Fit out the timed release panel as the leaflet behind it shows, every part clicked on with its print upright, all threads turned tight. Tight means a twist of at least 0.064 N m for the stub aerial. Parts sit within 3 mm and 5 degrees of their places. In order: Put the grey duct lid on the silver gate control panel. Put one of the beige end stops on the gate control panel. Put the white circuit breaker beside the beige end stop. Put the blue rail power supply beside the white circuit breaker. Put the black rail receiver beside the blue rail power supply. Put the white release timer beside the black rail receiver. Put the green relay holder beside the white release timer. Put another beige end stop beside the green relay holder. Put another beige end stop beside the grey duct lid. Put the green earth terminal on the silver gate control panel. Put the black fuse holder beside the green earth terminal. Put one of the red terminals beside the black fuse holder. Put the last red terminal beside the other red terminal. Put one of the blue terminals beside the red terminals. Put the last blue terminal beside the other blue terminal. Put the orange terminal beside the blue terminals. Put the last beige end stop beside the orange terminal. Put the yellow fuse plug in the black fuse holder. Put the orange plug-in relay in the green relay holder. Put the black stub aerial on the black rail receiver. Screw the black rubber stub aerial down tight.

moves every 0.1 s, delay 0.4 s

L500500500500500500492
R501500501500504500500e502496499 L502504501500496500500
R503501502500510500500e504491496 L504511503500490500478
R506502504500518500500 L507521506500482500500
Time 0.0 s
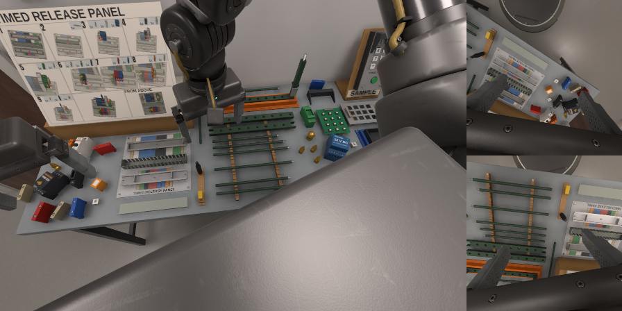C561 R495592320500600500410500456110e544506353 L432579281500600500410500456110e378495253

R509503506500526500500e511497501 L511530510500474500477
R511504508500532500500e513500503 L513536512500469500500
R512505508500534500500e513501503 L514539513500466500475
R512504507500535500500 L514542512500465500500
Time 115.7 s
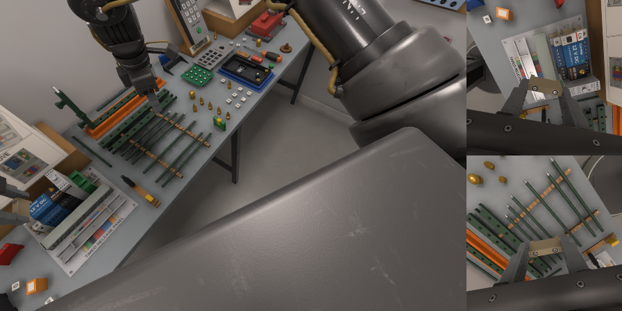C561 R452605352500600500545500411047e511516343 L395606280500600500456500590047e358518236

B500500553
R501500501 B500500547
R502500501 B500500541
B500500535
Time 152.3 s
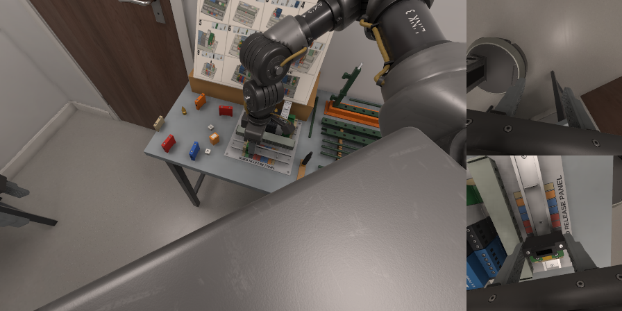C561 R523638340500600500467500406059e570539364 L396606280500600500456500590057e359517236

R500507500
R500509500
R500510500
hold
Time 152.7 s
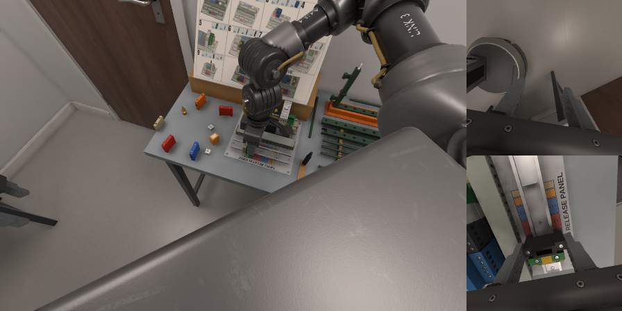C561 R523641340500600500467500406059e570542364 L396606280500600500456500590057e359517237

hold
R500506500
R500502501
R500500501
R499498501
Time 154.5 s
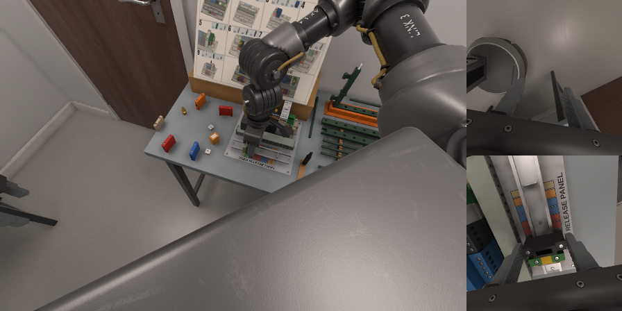C561 R523641340500600500467500406069e570542364 L396606280500600500456500590057e359517236

R500481500500499500500
R498471502500492500500
R497466505500482500500
R495471508500473500500
R495480509500468500500
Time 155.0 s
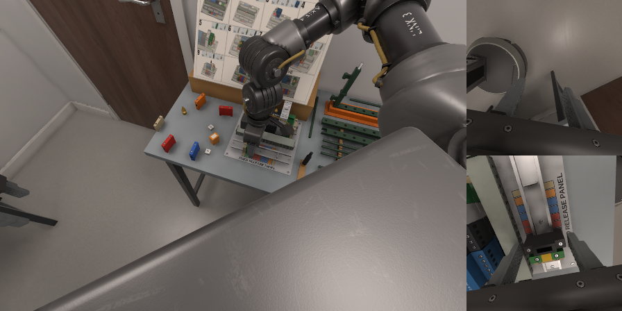C561 R523638340500600500467500406069e570541364 L396606280500600499456501590057e359517236

R494489510500466500500e499488498
R494493510500466500500
R494495510500466500500
R494496510500466500500
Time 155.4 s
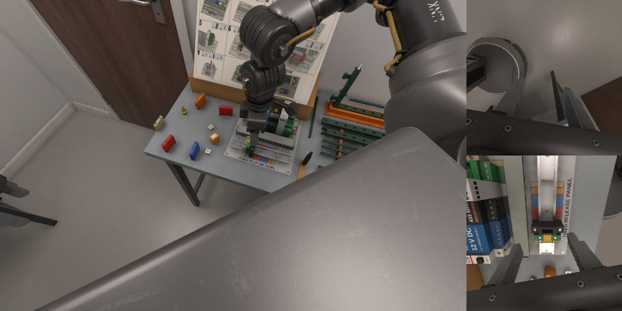C561 R521626343500600500495500400069e572532363 L396606280500600500456500590057e359517237

R495498510500466500500
R495499510500465500497
R495499510500465500500e495496499
R494500509501465500500e493494499
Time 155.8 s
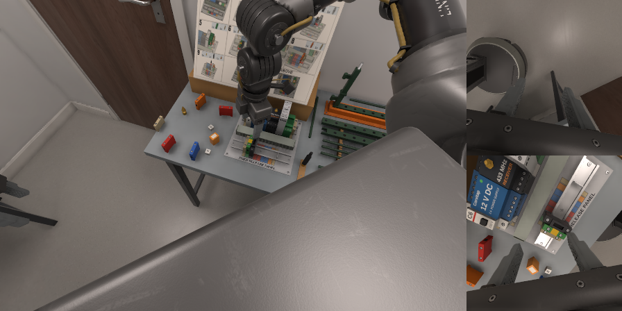C561 R519623347500600500544500410069e572528362 L396606280500600500456500590057e359517236

R494500510501465500500
R495501510500466500500
R495501510500466500500
R495501509500466500500
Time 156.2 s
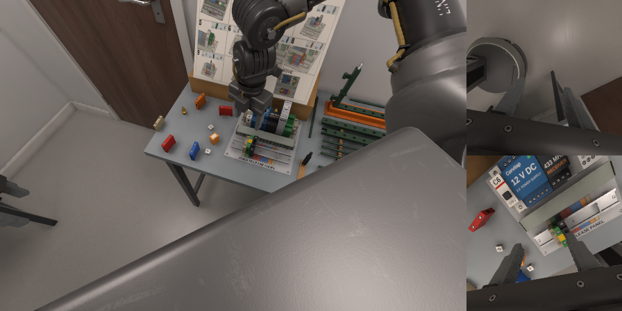C561 R517623351500600500582500442066e571527362 L396606280500600499456500590057e359517236

R494501510500465500500
R494501510500465500500e494497500
R494501509500466500500e492494499
R494500510501466500500
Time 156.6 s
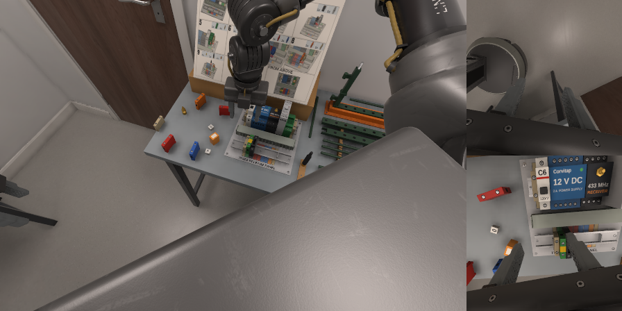C561 R514623355500600500599500488066e568527362 L396606280500600500456500590057e359517236

R494501510501466500500
R495501510500465500500
R495501510500465500500
R495501510500466500500
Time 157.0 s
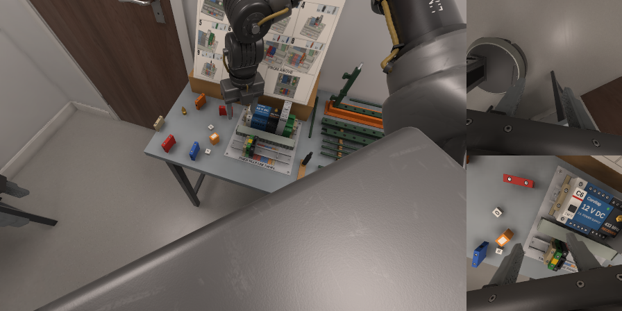C561 R512624359501600500593500537066e566525362 L396606280500600499456500590057e359517236

R494502509500466500500
R494502510500466500500e492496499
R494502510500465500500e492496499
R495501510500465500500e493496499
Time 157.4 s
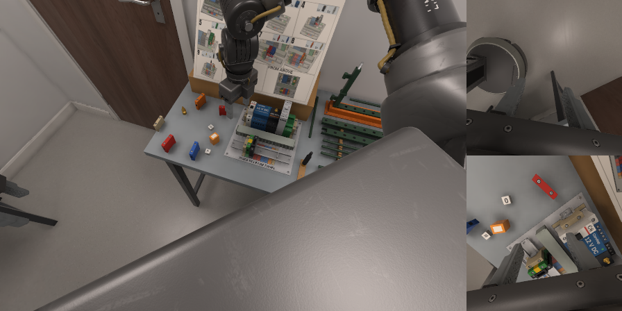C561 R509624363500600500563500577066e563525362 L396606280500600499456500590057e359517236

R494502510500465500500e494500500
R494502510500465500500e496505501
R494503509500465500500
R495503509500466500500
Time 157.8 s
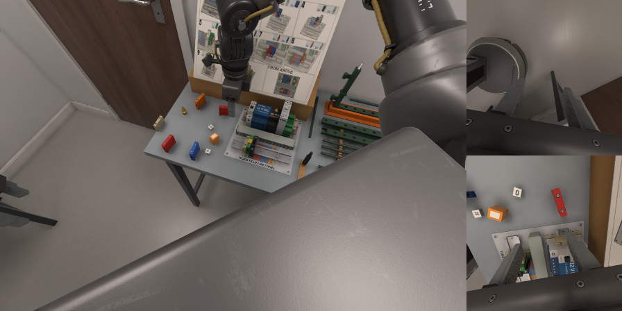C561 R507625367500600500519500598066e560524362 L396606280500600500456500590057e359517236

R495503510500466500500e495505501
R495503510500466500500e497508502
R495504510500466500500e492503500
R494504510500465500500e490499499
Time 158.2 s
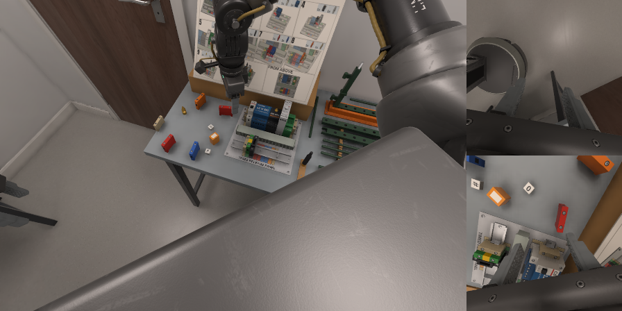C561 R504626371500600500469500595066e557525362 L396606280500600499456500590057e359517236

R494505509500465500500e489497498
R494505509500466500500e490500499
R495507509500469500500e490501499
R496508508500473500500e490501499
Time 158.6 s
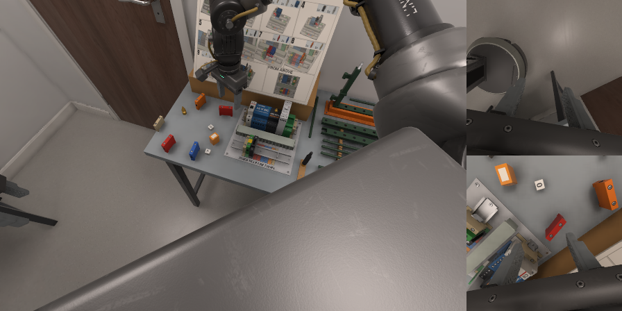C561 R502627376500600500427500569066e554526362 L396606280500600499456500590057e359517236

R497509506500480500500
R498509504501486500500
R499507501501493500500
R500503500500498500500
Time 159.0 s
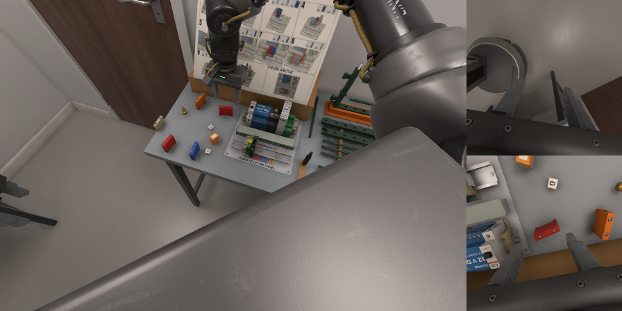C561 R500630380500600500404500528066e550526361 L396606280500600500456500590057e359517236

hold
hold
R500506500
R500513500
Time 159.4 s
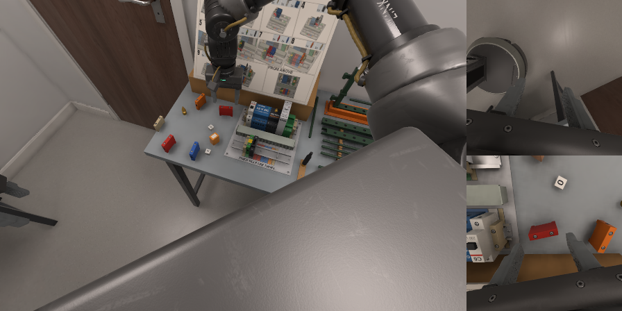C561 R499633381500600501401500511066e547528361 L396606280500600499456500590057e359517236

R501518500
R501518500
R500514500
R500509500
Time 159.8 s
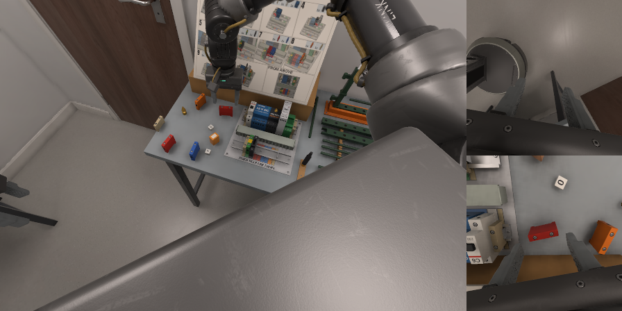C561 R499635381500600500401500511066e546528361 L396606280500600500456500590057e359517236

R500504500
hold
hold
R500500500500500501470
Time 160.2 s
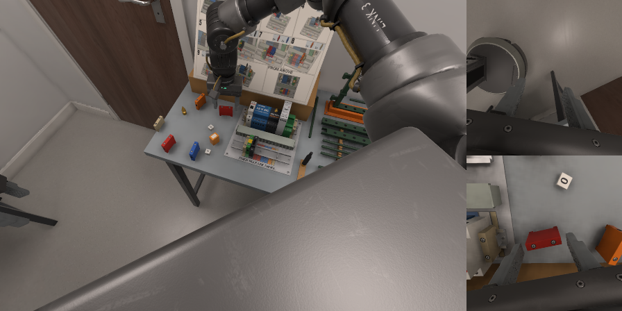C561 R499642381500600500401500511066e545533362 L396606280500600499456500590057e359517236

hold
R500500499500500500500
hold
hold
hold
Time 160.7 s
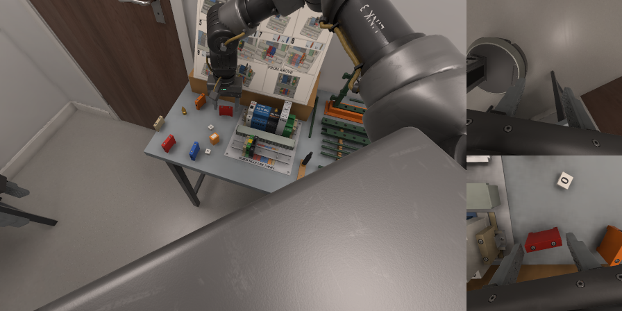C561 R499642381500600500401500511066e545534362 L396606280500600500456500590057e359517236

hold
hold
R500491500
R500481500
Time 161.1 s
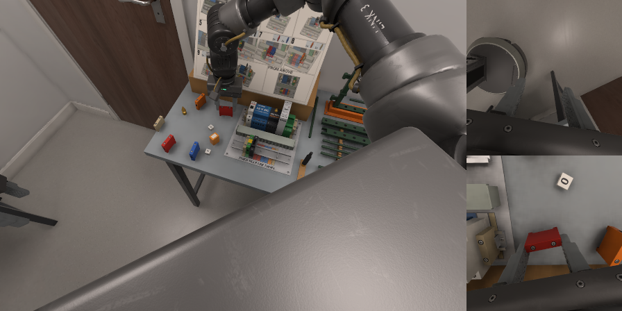C561 R499642381500600500401500511049e545534362 L396606280500600499456500590057e359517236

R498467497500501500500
R494459492500504500500
R486459483500509500500
R479465472499513500500
R473475464499516499500
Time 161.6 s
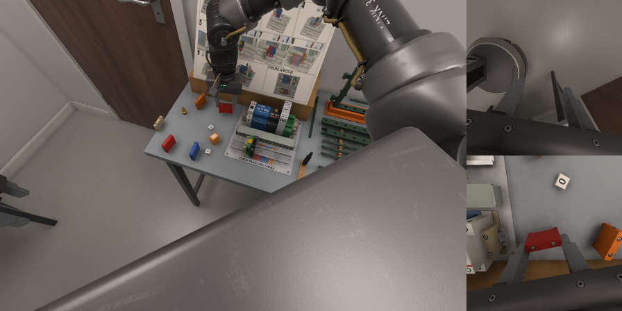C561 R499637381500600500401500512049e546532362 L396606280500600499456501590057e359517236

R469482461500519500500
R467487459500520500500
R467488459500520500500
R468488459499520500500
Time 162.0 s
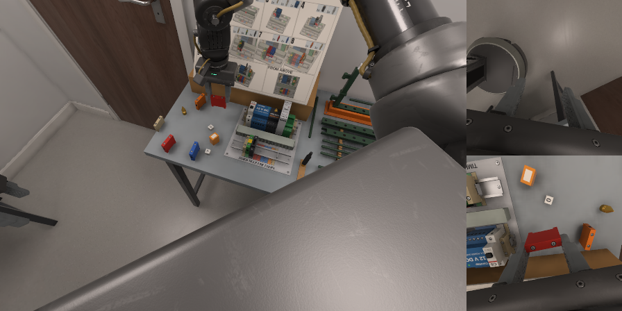C561 R493621372499600500403499526049e546521360 L396606280500600499456500590057e359517236

R468487459499520500500
R469488460500520500500e469493485
R469488459500520500500
R468487459500520500500
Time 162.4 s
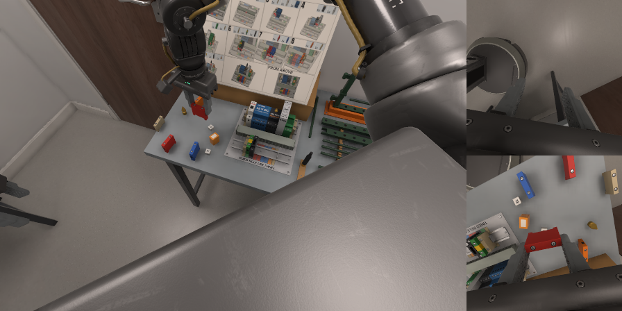C561 R479616355500600501415500552049e536519356 L396606280500600499456501590057e359517236

R469487461500519501500
R473489466500517501500
R477492471499515500500
R483494478499511500500
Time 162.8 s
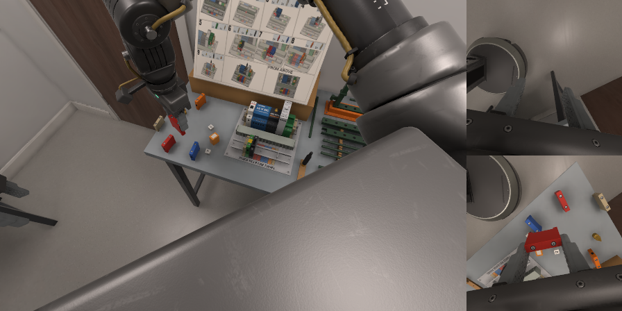C561 R466610338500600500433500574049e523516350 L396606280500600499456501590057e359517236

R489496485500507500500
R495497493
hold
hold
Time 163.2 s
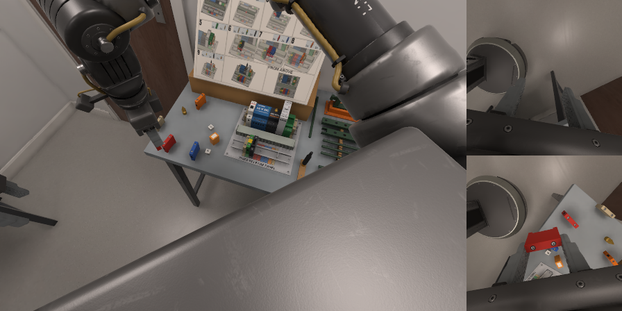C561 R455606325500600500452500588049e511515343 L396606280500600499456500590057e359517236

hold
hold
hold
B500500494
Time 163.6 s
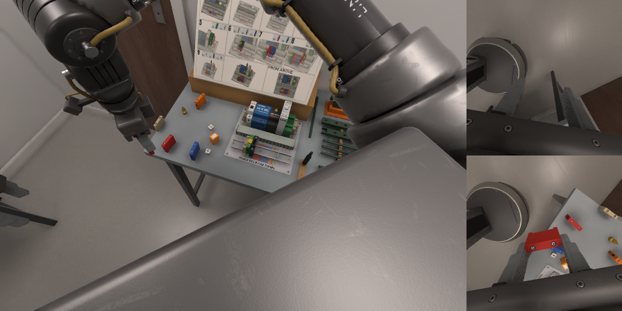C561 R453605322500600500456500590049e508515341 L396606280500600500456500590057e359517236

R500500500 B500500484
B500500472
R502500501 B500500461
L502500502 B500500450
R502500501 B500500441
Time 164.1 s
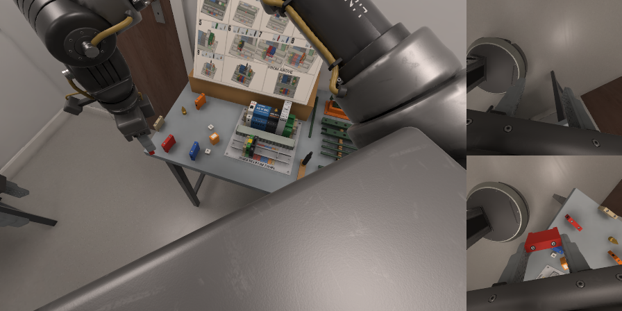C561 R453605322500600500456500590049e508515341 L396606280500600500456500590057e359517236

B500500435
R501500500500501500500 B500500429
B500500425
L501499501 B500500423
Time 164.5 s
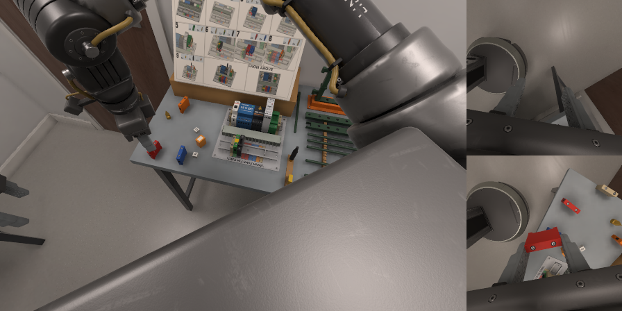C561 R453605322500600500456500590049e508515341 L396606280500600500456500590057e359517237

B500500422
B500500422
B500500425
B500500429
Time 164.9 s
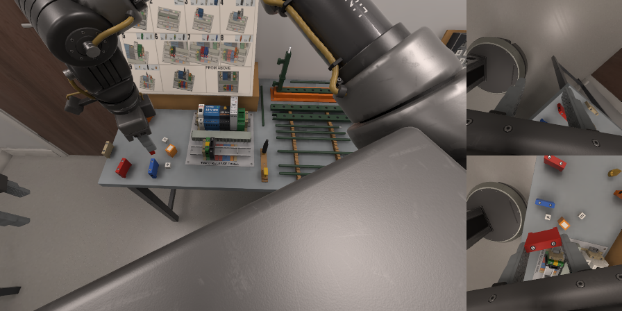C561 R453605322500600500457500590049e508515341 L396606280500600499456501590057e359517237

B500500438
B500500446
L499500498 B500500453
B500500464
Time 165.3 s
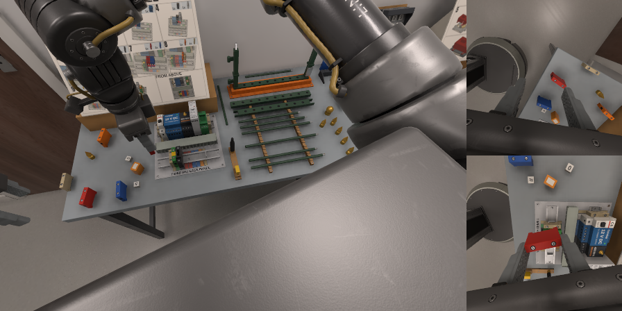C561 R453605322500600500457500590049e508515341 L396606280500600499456501590057e359517237

B500500475
R499500499 B500500487
R498499499500499500500 L499500498
hold
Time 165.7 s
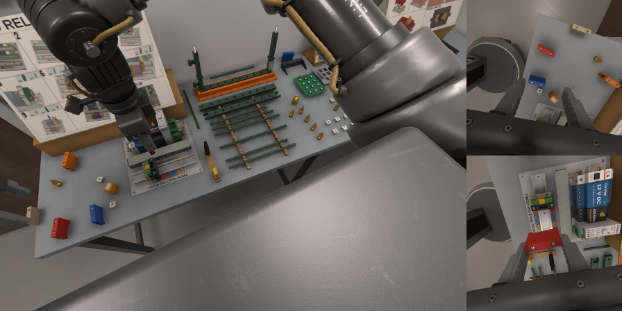C561 R453605322500600500457500590049e508515341 L396606280500600499456501590057e359517237

hold
hold
hold
R496506498
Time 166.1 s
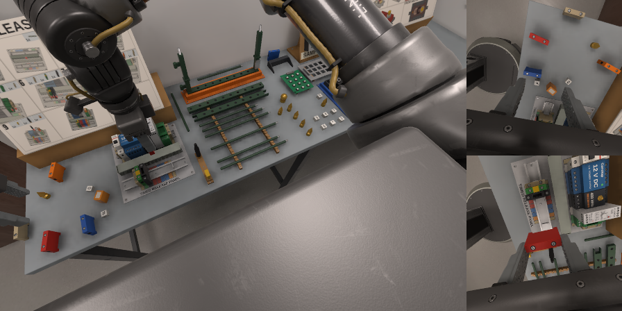C561 R453605322500600500456500590049e508515340 L396606280500600499456501590057e359517236

R491514495
R487525493
R484534492500501500500
R485540493
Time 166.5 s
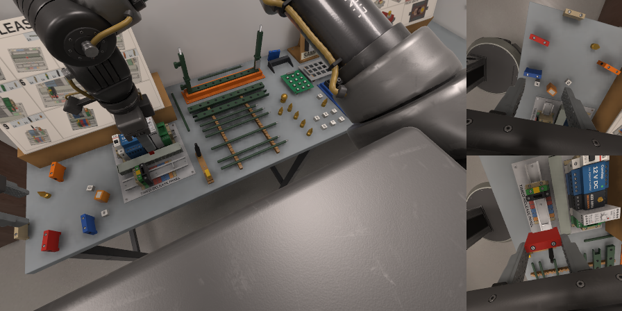C561 R453605322500600500456500590049e508515341 L396606280500600499456500590057e359517236

R488543495
R493539496
R497534497
R499524499
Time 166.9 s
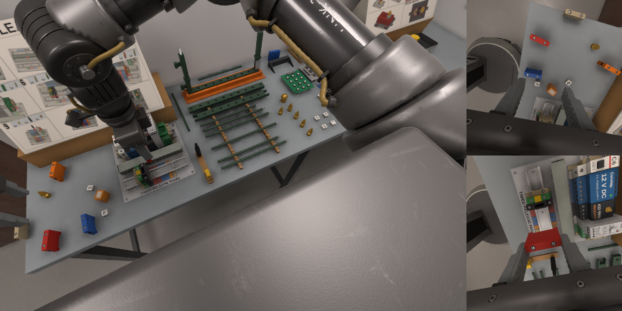C561 R448615320501600500456501590049e502522339 L396606280500600500456500590057e359517236

R500517499
R500509500
hold
hold
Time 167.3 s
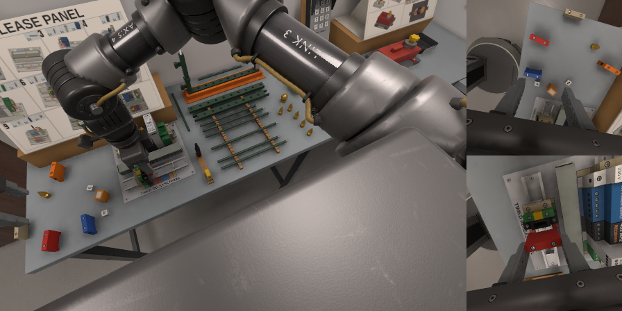C561 R445631318501600500457500590049e496535337 L396606280500600500456500590057e359517236

hold
hold
R499501499
R498503499501501501500
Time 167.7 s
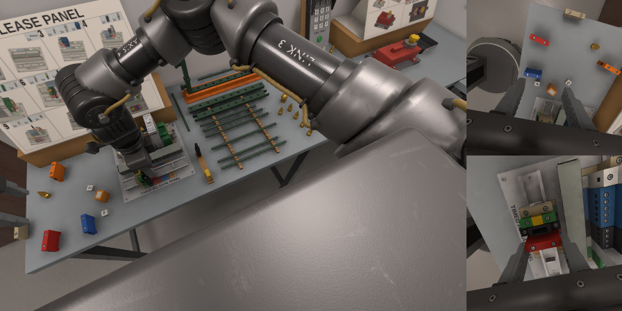C561 R444636318500600500457500590049e495538336 L396606280500600500456500590057e359517236

R498506498
R499507499
R500507500
R501507500
R501506500
R500506500
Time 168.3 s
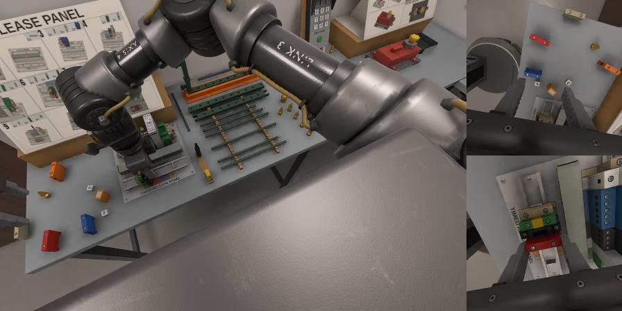C561 R444637317499600501458499591049e495539336 L396606280500600500456500590057e359517236

R500508500
R500509500
hold
hold
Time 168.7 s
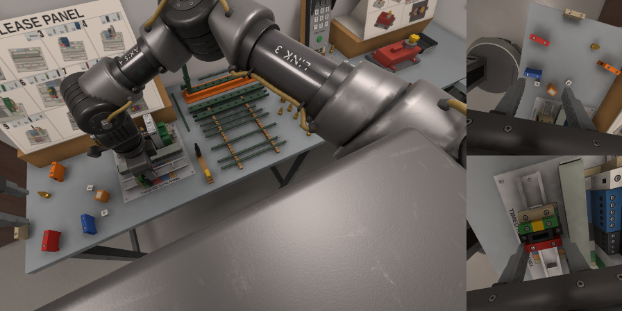C561 R444639317499600501458499591049e494541336 L396606280500600500456500590057e359517236

R500505500
R500501500
R500499500
R500497500
hold
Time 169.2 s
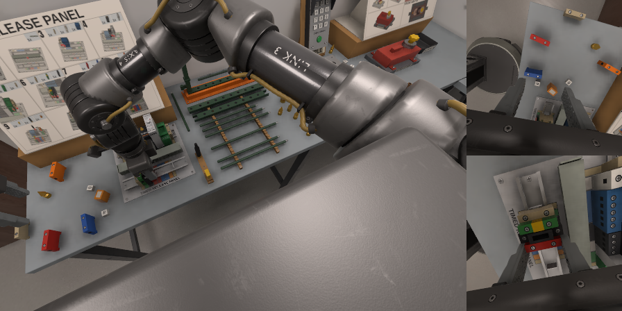C561 R443640317499600500458499591049e494541336 L395606280500600500456500590057e358517237

hold
R500499500
hold
hold
hold
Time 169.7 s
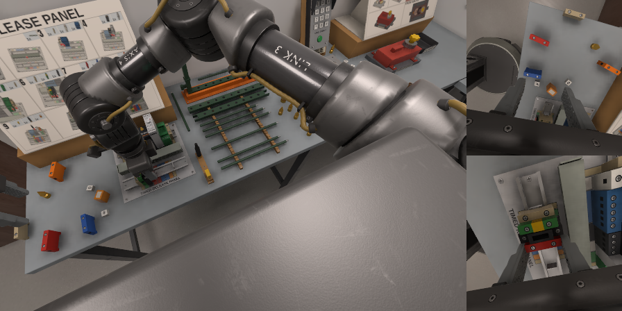C561 R444639317500600500458499591049e495541336 L396606280500600499456501590057e359517236

R500500500
hold
hold
hold
R500500500500500500510
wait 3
R501497500 L500501499500500500503
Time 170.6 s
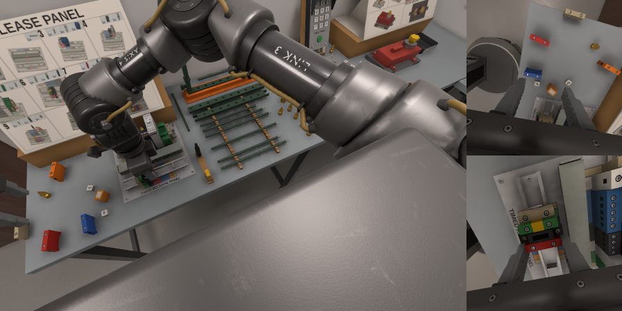C561 R444639317500600500458499591049e494541336 L396606280500600500456500590057e359517236

R501488500 L497506496500502500500
R503477501500502500500 L494513491500504500503
R511469504500510500500 L490522484500506500500
R520468507500520500500 L487530480500508500500
R530476510500528500500 L486536480501508500500
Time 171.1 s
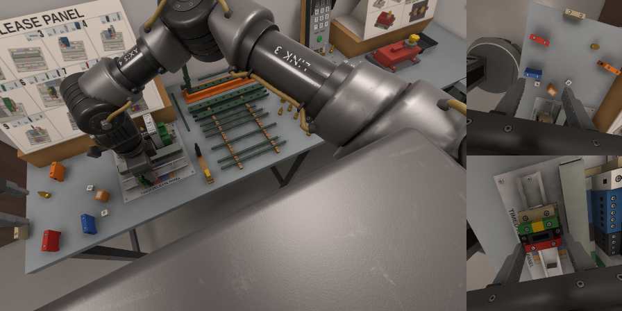C561 R444639317500600500458499591059e495541336 L396606280500600500456500590059e359517236

R535486512500532500500e529493522 L488538482501507500500
R536492513499533500500e529489519 L491535487500505500500
R537493513499534500500e530487517 L494531491500504501503
R537492513500534499500 L497523495
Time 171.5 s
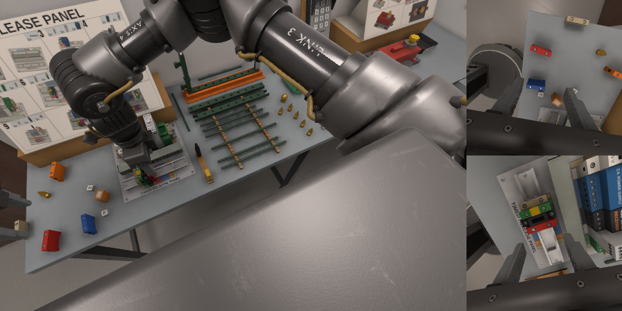C561 R448628319499600501471499596059e500533340 L392615274500600499463501593062e356524232

R536492512500534499500 L499515497
R536492513500534500500e532491514
R537492513500534500500e534485512 L500502500
R537491513499534500500e536486511
